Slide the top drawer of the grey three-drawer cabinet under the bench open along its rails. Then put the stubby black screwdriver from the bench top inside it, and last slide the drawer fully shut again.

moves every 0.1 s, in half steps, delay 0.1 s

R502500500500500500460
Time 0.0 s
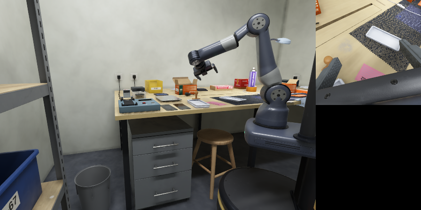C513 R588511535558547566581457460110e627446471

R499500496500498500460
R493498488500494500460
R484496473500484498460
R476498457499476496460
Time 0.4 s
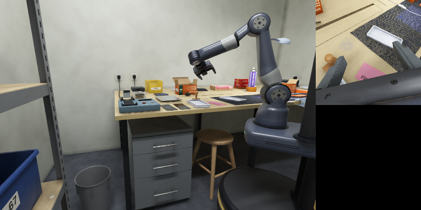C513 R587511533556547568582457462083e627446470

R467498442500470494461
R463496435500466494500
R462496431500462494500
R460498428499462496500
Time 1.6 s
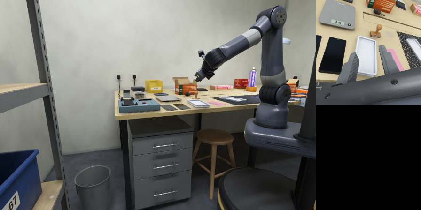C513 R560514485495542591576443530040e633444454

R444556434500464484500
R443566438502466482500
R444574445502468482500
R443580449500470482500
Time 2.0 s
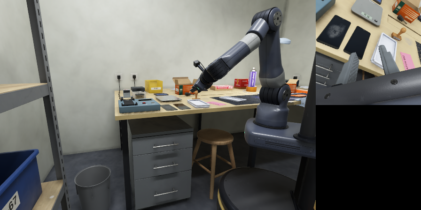C513 R548527470477542588558433547040e624448447

R446586453501472480500
R447588458503474480500
R448590462503476480500
R449592466501476480500
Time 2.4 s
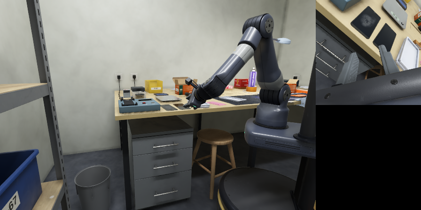C513 R535549458466545582534424556040e607459436

R448594470501476480500
R449596475503476480500
R450596479503478480500
R448596485502478482500
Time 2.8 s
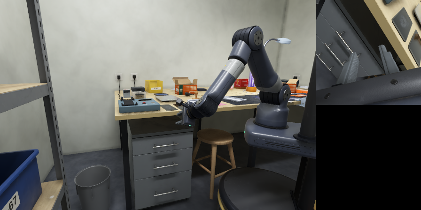C513 R525568453460549578514419558040e597469431

R449600491500478482500
R449596498500478482500
R453592507502480484500
R460584519501482486500
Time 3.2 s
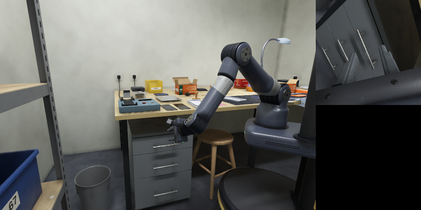C513 R513590451455553572493418557040e585485428

R475562525500488490500
R488534524501494496500
R496514516
hold
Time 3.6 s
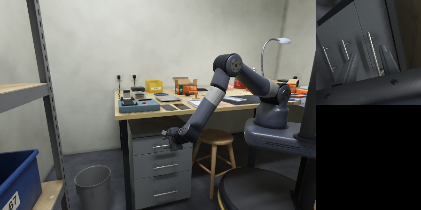C513 R508602456453555569484418555040e578496431

hold
hold
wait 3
R502496500
hold
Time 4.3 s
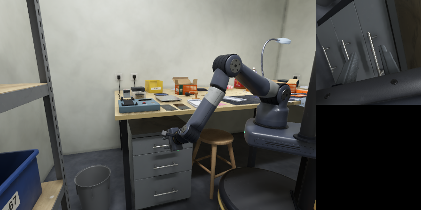C513 R509602456453555569484418555040e577496431

hold
R503500503
R504504509
R503512519
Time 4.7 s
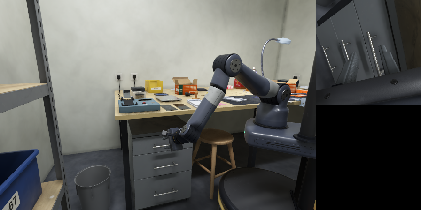C513 R509602456453555569484418555040e577496431

R505524538
R509534556
R509544570500502500500
R512550577
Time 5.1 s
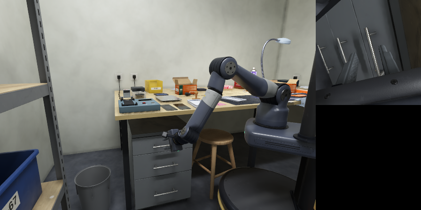C513 R510608466453555569484418555040e575499435

R510544568
R507534553
R504526542
R499522535
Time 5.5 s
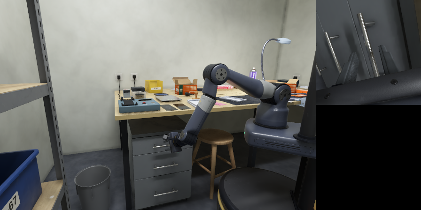C513 R511618480454555570484418555040e570505444

R497516528
R499512520
R501506513
hold
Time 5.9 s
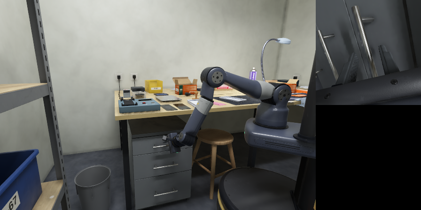C513 R511622485454555570484418555040e568509448

hold
R500498498500502500460
hold
hold
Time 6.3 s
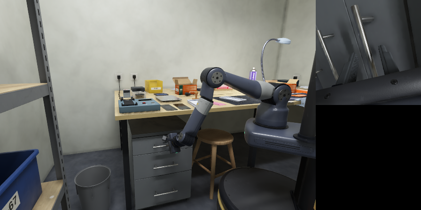C513 R511622486455555570485418555035e568509449

hold
hold
hold
R502500499
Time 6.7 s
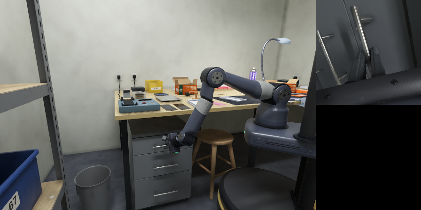C513 R511622486455555570485418555012e568509449

R504500491
R507500479
R513500458
R518500435498498500500
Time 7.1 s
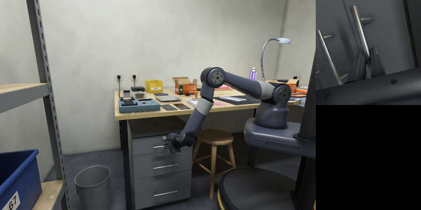C513 R511622484455555570485418555012e568509448

R524500411
R527500402
R528500398
R528500398
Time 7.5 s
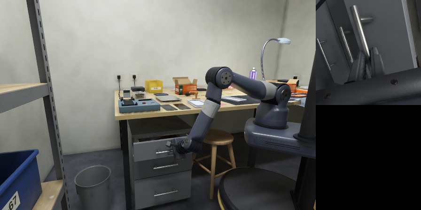C513 R516622465455555570485418555012e571509435

R528500398
R528500398
R528500398
R528500396
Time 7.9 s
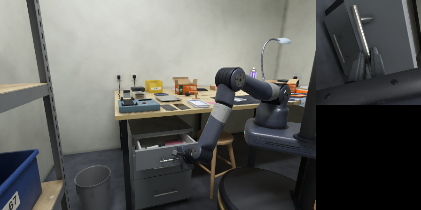C513 R522622443455555571485418555012e577510420

R525500399
R524500403
R521500415
R518500430
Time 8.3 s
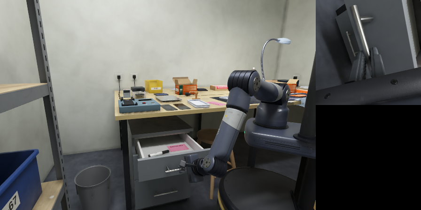C513 R528622422456555571485418555012e585513407

R512500453
R507500471
R503500486
hold
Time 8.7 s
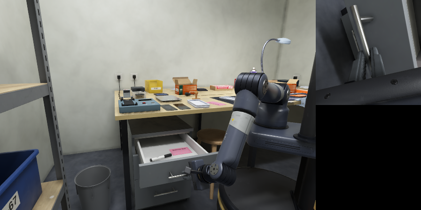C513 R530622414456555570485418555012e589515401

hold
hold
R500500498500496502528
hold
hold
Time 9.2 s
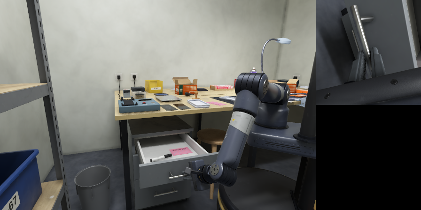C513 R530622413455555570485418555017e589515401

R500498502
hold
hold
R503496497
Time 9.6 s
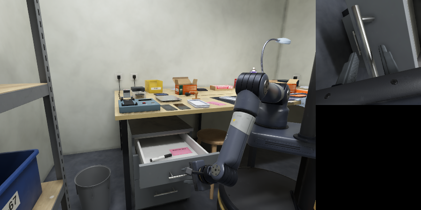C513 R530622413454555570485418555040e589515401

R509490490
R516472479
R523452473498500501500
R524428479493498504500
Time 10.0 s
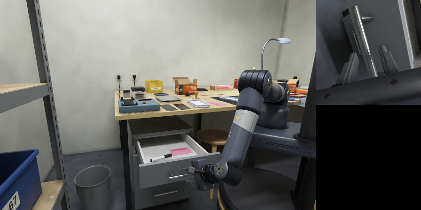C513 R533618410454555569485418555040e591513400

R517410498490496506500
R511402521488494507500
R507402537487494509500
R505404547487496509500
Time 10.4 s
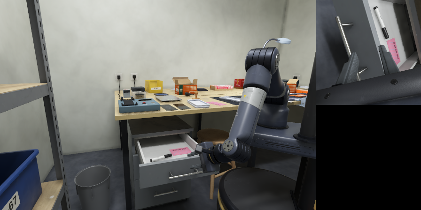C513 R536598411448558563487422561040e597493403

R503410554487496509500
R501414562489494510513
R499416568489494512500
R499420570489496512500
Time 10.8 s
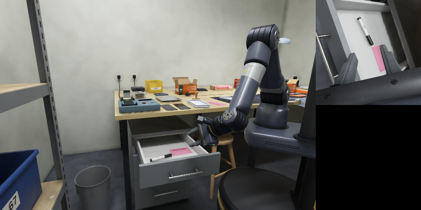C513 R536578423442560555489427568048e604472417

R500422572489496510500
R499424576487496509500
R499426576487496511500
R501428577488496514500
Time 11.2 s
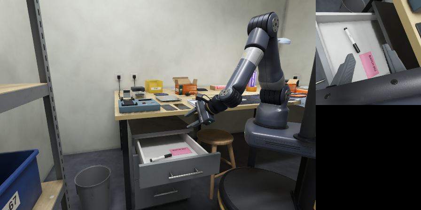C513 R535561439435560547492434574053e613456434

R505428580488496514500
R505428580488496514500
R507428580488498514500
R508430582488498514500
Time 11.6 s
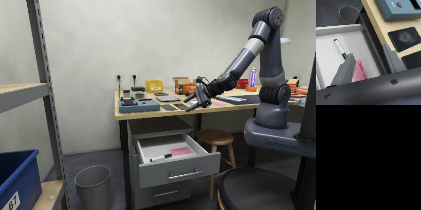C513 R535546456428557539496440580053e627446449

R510434583490498514500
R512438585490498514500
R515442588491500512500
R516448593493500511500
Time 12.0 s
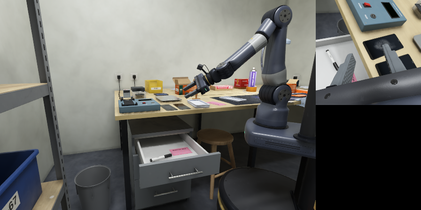C513 R537531475422553533500447585053e643442459

R515456595494500509500
R515464597493502504500
R516472599493504502500
R519478604492504500500
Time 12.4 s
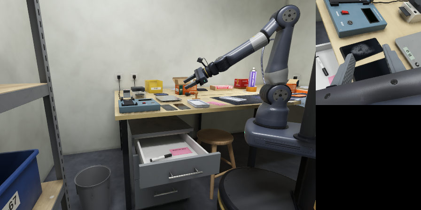C513 R540522496420551531503452588053e653441461

R521486604492504498500
R524492603491504496500
R526496601491504494500
R528498604492506492500
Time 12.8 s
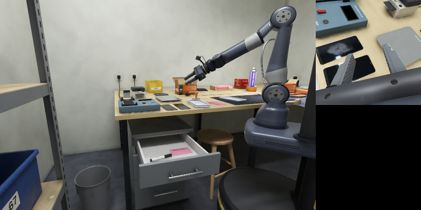C513 R545520519421555529504458591053e652441463

R528502604492504490500
R530506604492504490500
R530508602492504492500
R529508600494504490500
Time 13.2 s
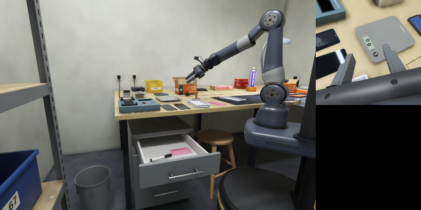C513 R551521542426562527504464593053e646442470

R530510600494504490500
R532512603492504490500
R534514601492504490500
R534516601493502488500
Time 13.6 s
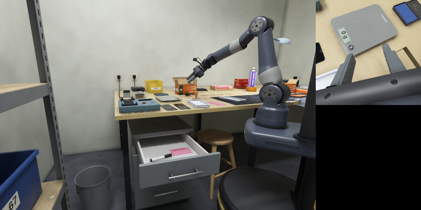C513 R558523565432569525504469595053e641445483

R535518599493502488500
R537518600493504488500
R535518598494504490500
R537518598494504490500
